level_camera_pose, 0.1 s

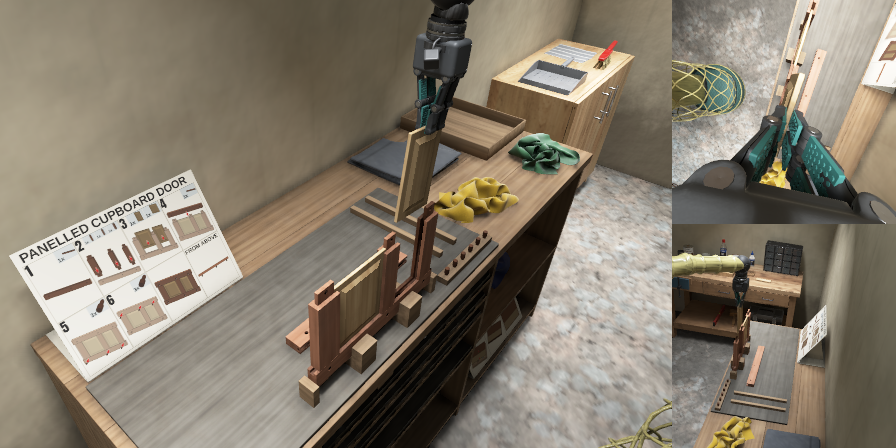R 174 421 850, -5 99 -10, -75 2 66, 7. Base. Camera 918, 0 61 79, 100 0 0
R543605463495599490425502566007 B500500500

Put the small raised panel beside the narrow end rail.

R544606463494599490425502566005
